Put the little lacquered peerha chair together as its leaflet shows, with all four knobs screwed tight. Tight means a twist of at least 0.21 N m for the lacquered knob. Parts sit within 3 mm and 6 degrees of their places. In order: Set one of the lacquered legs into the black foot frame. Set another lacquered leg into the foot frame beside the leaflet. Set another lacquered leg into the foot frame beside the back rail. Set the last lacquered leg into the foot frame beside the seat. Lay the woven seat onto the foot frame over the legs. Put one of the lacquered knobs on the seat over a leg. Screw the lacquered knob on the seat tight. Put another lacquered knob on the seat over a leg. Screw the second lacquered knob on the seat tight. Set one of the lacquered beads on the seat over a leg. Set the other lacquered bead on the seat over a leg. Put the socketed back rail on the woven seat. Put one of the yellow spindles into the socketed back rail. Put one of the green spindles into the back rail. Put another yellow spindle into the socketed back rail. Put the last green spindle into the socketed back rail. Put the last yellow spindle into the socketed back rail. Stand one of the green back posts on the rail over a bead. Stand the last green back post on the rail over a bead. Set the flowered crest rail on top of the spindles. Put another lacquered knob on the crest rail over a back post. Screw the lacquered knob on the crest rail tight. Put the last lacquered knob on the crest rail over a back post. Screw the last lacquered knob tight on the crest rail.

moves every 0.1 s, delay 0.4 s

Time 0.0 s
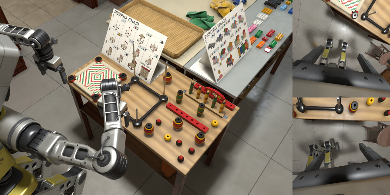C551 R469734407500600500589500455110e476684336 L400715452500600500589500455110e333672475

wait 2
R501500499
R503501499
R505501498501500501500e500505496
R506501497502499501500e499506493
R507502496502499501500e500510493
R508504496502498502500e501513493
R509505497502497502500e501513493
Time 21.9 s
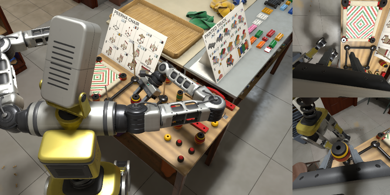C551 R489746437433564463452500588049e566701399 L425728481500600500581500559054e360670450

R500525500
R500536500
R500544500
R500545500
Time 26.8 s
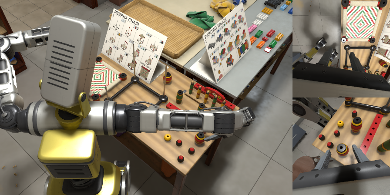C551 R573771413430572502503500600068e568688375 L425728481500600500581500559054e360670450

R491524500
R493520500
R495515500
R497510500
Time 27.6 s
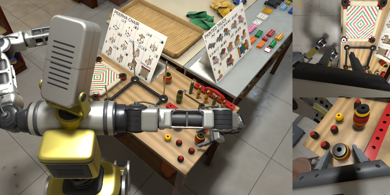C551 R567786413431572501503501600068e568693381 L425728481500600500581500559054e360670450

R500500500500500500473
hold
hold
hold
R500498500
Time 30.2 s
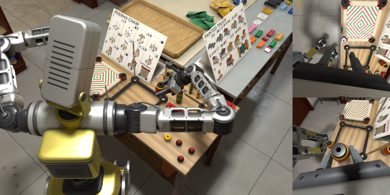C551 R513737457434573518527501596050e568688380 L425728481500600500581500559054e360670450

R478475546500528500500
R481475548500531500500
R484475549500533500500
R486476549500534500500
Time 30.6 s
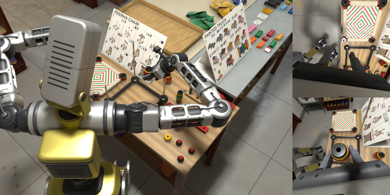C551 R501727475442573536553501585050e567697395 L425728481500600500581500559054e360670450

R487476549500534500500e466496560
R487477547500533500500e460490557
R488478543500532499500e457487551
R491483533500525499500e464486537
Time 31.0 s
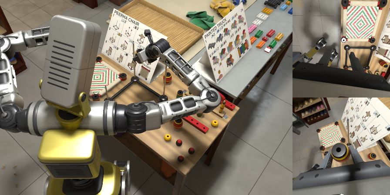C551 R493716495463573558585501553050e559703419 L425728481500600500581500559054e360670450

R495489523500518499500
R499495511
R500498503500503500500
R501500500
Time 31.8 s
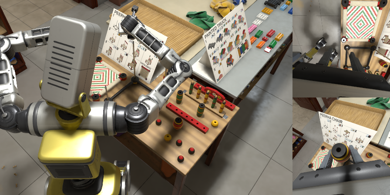C551 R486704519501572569600501498050e538696443 L425728481500600500581500559054e360670450

R503517502
R502517502
R500512501
R499511500
R500515500
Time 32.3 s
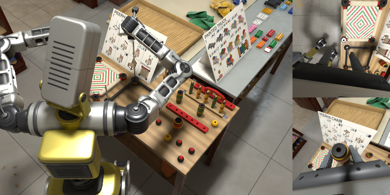C551 R487708519501572569600501498050e539698443 L425728481500600500581500559054e360670450

R500524500
R500533500
R501542500
R501546500
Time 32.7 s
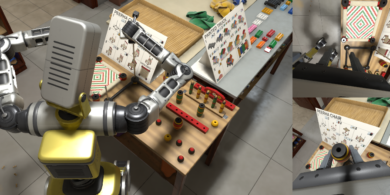C551 R487713519501573569600501498050e540701442 L425728481500600500581500559054e360670450

R500547500e503517493
R500547500e502516493
R500547500e500517494
R500548500
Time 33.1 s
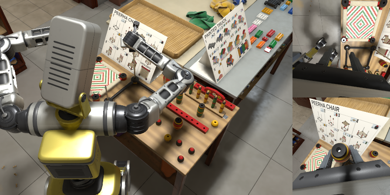C551 R487730519501572569600500498050e541709439 L425728481500600500581500559054e360670450

R500548500
R500547499
R500546499
R500545500
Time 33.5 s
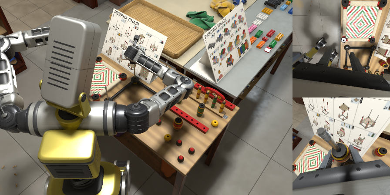C551 R487750519501572569600500498050e542716436 L425728481500600500581500559054e360670450

R500538500e494513498
R500529499e495509499
R500519499
R500513499
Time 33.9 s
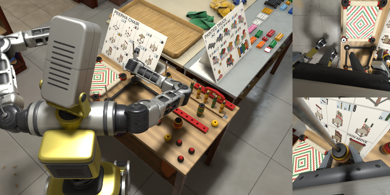C551 R487770519501573569600501498050e540725434 L425728481500600500581500559054e360670450

hold
hold
R500502500
hold
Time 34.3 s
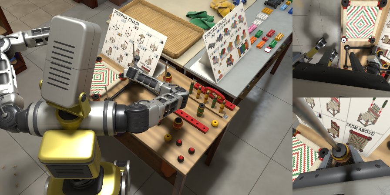C551 R487780519501572569600500498050e538728433 L425728481500600500581500559054e360670450

R500502500499501500518
hold
R500501500500500500500
hold
R500498500
R500489497
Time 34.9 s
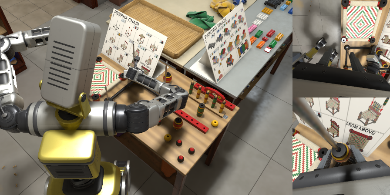C551 R487780519502573569600500498068e538728433 L425728481500600500581500559054e360670450

R501477493499501500500
R507468485497506500500
R513467477494512500500
R522478465491519501500e513487495
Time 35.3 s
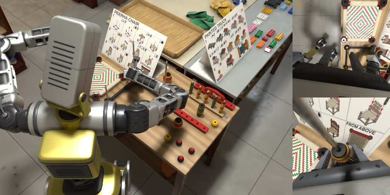C551 R487779519501573569600500498068e539728433 L425728481500600500581500559054e360670450

R529492454488525503500
R532501449486528504500
R532504447486529505500
R531504448488530506500
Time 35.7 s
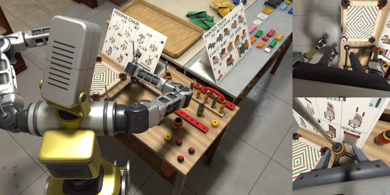C551 R492766509511578562598500482068e543723431 L425728481500600500581500559054e360670450

R532504448490530506500
R532504449493531505500e520492475
R533503449495532504500
R534503450498532502500
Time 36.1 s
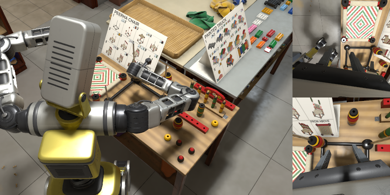C551 R505767487526588539583501444068e550722424 L425728481500600500581500559054e360670450

R535503451499533499500
R535502452500533496500
R536501453501534494500
R536502453500533493500
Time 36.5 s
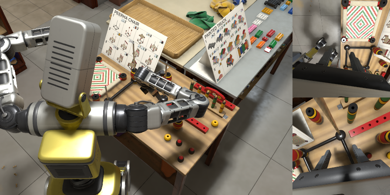C551 R519768466533592520550500413068e558718412 L425728481500600500581500559054e360670450

R533503456500531493500
R525506467499523495500
R516508480499514497500
R508506491499506498500
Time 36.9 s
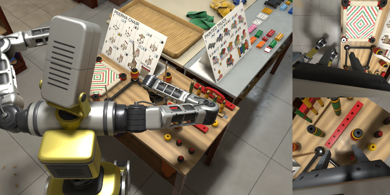C551 R534768446545589501503500400068e565711400 L425728481500600500581500559054e360670450

R503502497500502499500
hold
hold
hold
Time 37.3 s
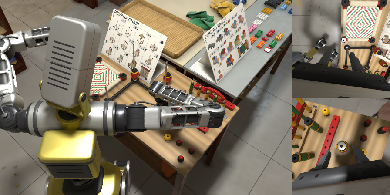C551 R542771436549586489480500402068e567706395 L425728481500600500581500559054e360670450

R502508500
R505517499500499500500
R507524498
R507527498
R506524499
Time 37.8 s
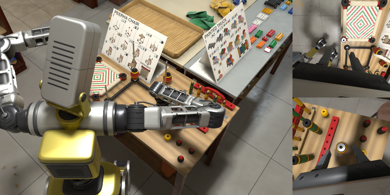C551 R542771436549586489479500402068e567706395 L425728481500600500581500559054e360670450

R505520499
R503514500
R502510499
R501506500
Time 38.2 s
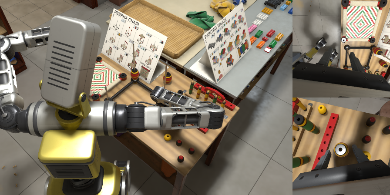C551 R545782435549586490480499402068e566709394 L425728481500600500581500559054e360670450

hold
R500500500
hold
R500500500500500500473
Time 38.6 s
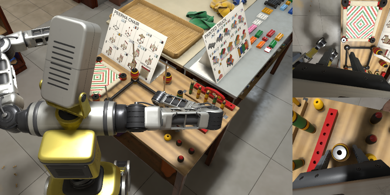C551 R546787435549586490480500402068e566710394 L425728481500600500581500559054e360670450

R500500500
hold
hold
R500498500
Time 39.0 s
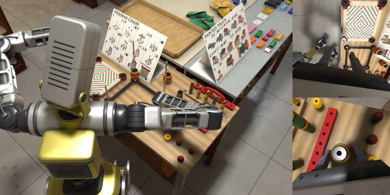C551 R546787435549586490480500402049e566710394 L425728481500600500581500559054e360670450

R500489502500499500500
R499477505500497500490
R496464511500493500500
R494455518500490500500
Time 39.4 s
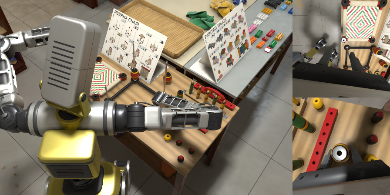C551 R546787435549586490480500402049e566710394 L425728481500600500581500559054e360670450

R493451521500488500500
R493451522500487500500
R493451522500487500500
R493453522500487500500
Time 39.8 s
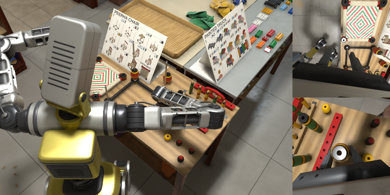C551 R544773439550587495489500401049e567706394 L425728481500600500581500559054e360670450

R494460518500489499500e498497512
R495468515500492499500e498498512
R495473513500493500500e498495511
R495474513500493500500e499487511
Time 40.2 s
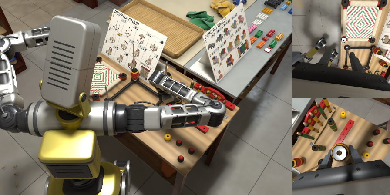C551 R541753449550587504509500400049e567704397 L425728481500600500581500559054e360670450

R496472513500493500500e499480511
R496471513500493500500e499480508 Le500500500
R496471513501492500500e498481508 Le500500500
R495467515501491500500e497479509 Le500500500
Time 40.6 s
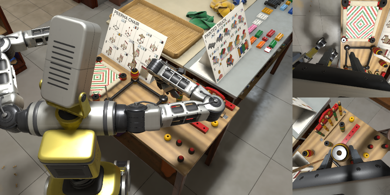C551 R539740454549587510520500402049e566701402 L425728481500600500581500559054e360670450

R493461517500490500500e495475511
R492456520500489500500e494475513
R492453522501488500500e492474513
R490456526501486500500e491476514
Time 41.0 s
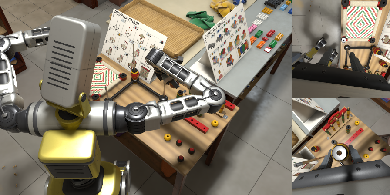C551 R537727460547587516532500405049e565692405 L425728481500600500581500559054e360670450

R488463532500484500500e489478517
R488478532500485499500e489481515
R490495525501489499500e493489509
R494505515501494500500
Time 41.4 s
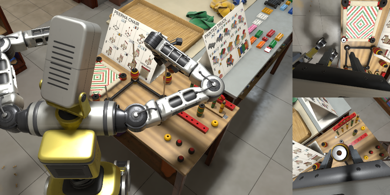C551 R534709469544587524548500412049e562681411 L425728481500600500581500559054e360670450

R497504507
hold
hold
hold
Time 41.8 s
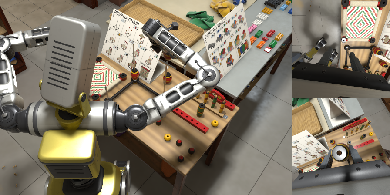C551 R530704480540587531562500422049e558676416 L425728481500600500581500559054e360670450

hold
R500508501500500500506
R499516501
R500517501
R500512501
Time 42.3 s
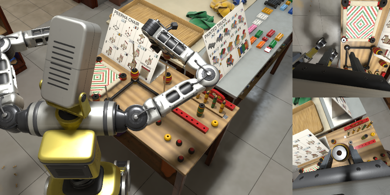C551 R529705481539587531562500422049e558676416 L425728481500600500581500559054e360670450

R499510500
R500512500
R500519500
R500527500501500499500
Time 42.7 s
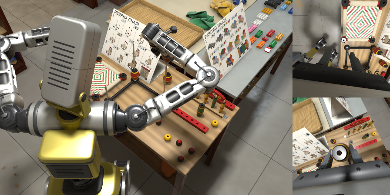C551 R529711481539587531562500422049e559679416 L425728481500600500581500559054e360670450

R501530500505500494500
R501530501509500490500
R501530501510500488500
R501532502509500489500e498509507
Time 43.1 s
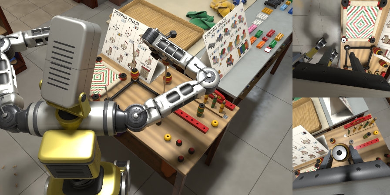C551 R529719481540586531562500422049e560682416 L425728481500600500581500559054e360670450

R501537501506500493500e496507508
R501543500e498511506
R500546500e496515508
R500547500e497515508
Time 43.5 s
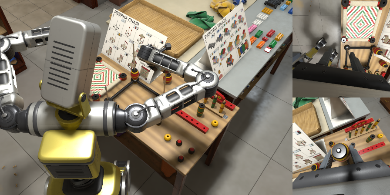C551 R530732481553574542562500422049e560686417 L425728481500600500581500559054e360670450

R500546500
R500546500
R500546500
R500544500e491515512
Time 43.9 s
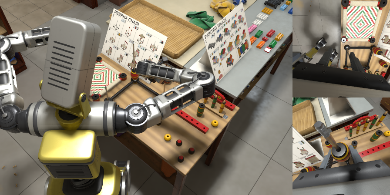C551 R530751482555572543562500422049e558692421 L425728481500600500581500559054e360670450

R500536500
R500527500
R500518500
R500512500
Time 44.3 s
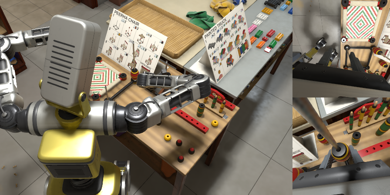C551 R530771482555572543562500421049e555699425 L425728481500600500581500559054e360670450

R500506500
hold
hold
R500500500500500500500
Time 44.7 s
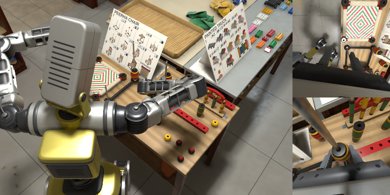C551 R530779482554572543562500422049e553702427 L425728481500600500581500559054e360670450

hold
hold
hold
R500500500500500500514
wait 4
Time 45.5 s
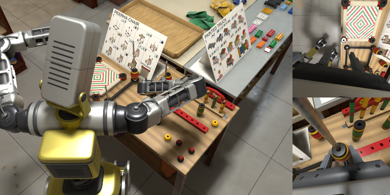C551 R530780482554572544562500422057e553702427 L425728481500600500581500559054e360670450

R498492498
R496480496
R496464496
R497452498
R499446499499500500500e508478490
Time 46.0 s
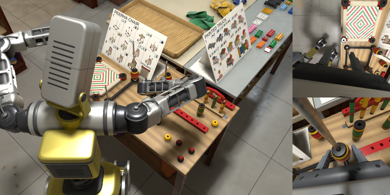C551 R530778481554572544562500422063e554702427 L425728481500600500581500559054e360670450

R500445500e507476489
R500444500
R500445500
R500445502498500502500
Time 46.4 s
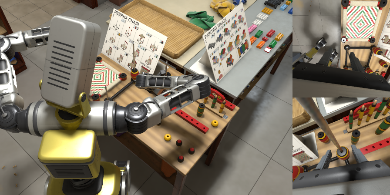C551 R528760480554572543562500422063e557695423 L425728481500600500581500559054e360670450

R500447504496499504500
R501462508490496511500
R501482512483493519500
R501500516479489522500
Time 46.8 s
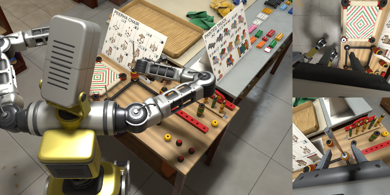C551 R528736480553573543563500422063e559687419 L425728481500600500581500559054e360670450

R501511517479484521500e498498503
R502517516481478516500
R502516515485472511500
R503515514489468506500
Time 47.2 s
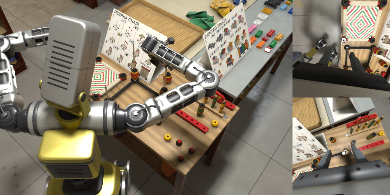C551 R529726485530591529570499429063e560684416 L425728481500600500581500559054e360670450

R503513513493466503500
R504512513495466501500
R504511513497466500500
R504511513498465500500e494501509
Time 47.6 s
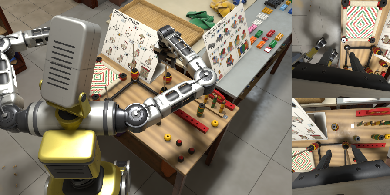C551 R529733492505599512592500460063e558685420 L425728481500600500581500559054e360670450

R504512514500465500500
R505513516501465500500
R506516519503465500500
R507518524506467503500
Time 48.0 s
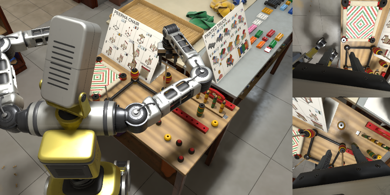C551 R531738497499600507600500510063e555687425 L425728481500600500581500559054e360670450

R508521527508470505500
R507520526509477506500
R505516522509485507500
R503509513506493505500
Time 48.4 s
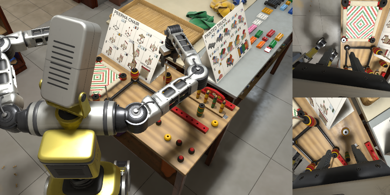C551 R534744505493599509583501556063e552690430 L425728481500600500581500559054e360670450

R501503505
hold
hold
R501500500
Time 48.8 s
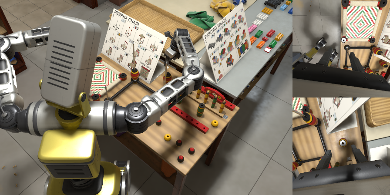C551 R536751514481597517567500575063e550695433 L425728481500600500581500559054e360670450

R501504500e500501500 L500504500e500504500
R500512500e500509500 L500512500e500512500
R500519500e500517500 L500520500e500519500
R500524500e500522500 L500523500e500522500
R500522500e500522500 L500521500e500522500
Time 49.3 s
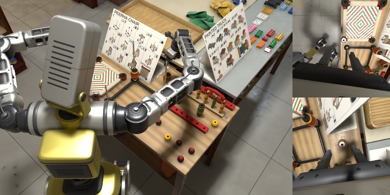C551 R536751514481597518567500575063e550695433 L425728481500600500581500559054e360670450

R500516500e500518500 L500516500e500518500
R500507500
R500501500 L500501500
L500500500
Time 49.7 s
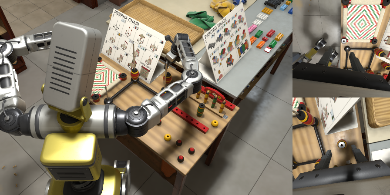C551 R536760514481597518567500575063e550703433 L425737481500600500581500559054e360679450

hold
hold
R500513500500499500505
R499526500
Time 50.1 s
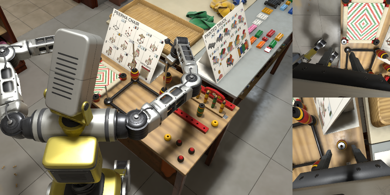C551 R536763514481597518567500575063e550705433 L425739481500600500581500559054e360681450

R498536500
R497539501
R497538502
R498533503500500500500
